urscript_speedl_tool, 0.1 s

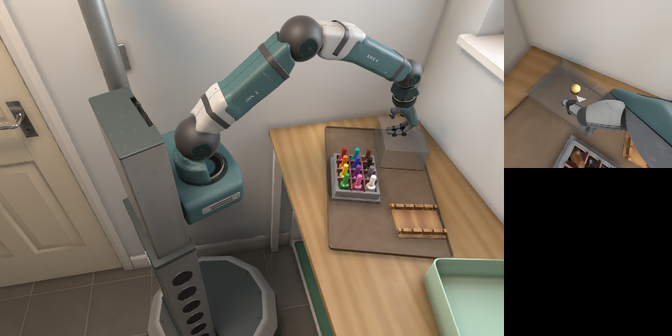R 428 764 917, -41 89 20, 88 44 -16, 0, tips 72 50 106, 20 43 118, 5 45 116. Base. Camera 908, -2 71 70, 100 2 0

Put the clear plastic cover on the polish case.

speedl(in_tool([0.063, 0.062, -0.018, 0.22, 0.22, 0.56]), a=5)
rq_move(255)
set_thumb([0.000, 0.000, 0.000])
set_index([0.000, 0.000, 0.000])
set_middle([0.000, 0.000, 0.000])
set_base([0.000, 0.000, 0.00])
